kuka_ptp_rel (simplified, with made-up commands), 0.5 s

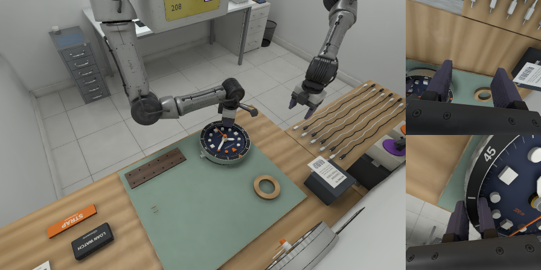R joints 18 8 -73 98 19 -96 30, 263 60 65, 1 1 -100, 70 -72 0, 18. L joints 73 49 -105 107 70 -68 -22, 450 249 191, 0 1 -100, 100 9 0, 60. Torso joints 569. Base. Camera 736 -409 756, -52 37 -77, 56 83 2

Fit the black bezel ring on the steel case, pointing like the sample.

R: PTP_REL {A1 -0.40, A2 -0.12, A3 -0.32, A4 0.05, A5 -0.39, A6 0.07, A7 0.31}
R: GRIP(0.0)
L: PTP_REL {A1 -0.03, A2 0.10, A3 -0.04, A4 0.11, A5 -0.05, A6 -0.01, A7 0.03}
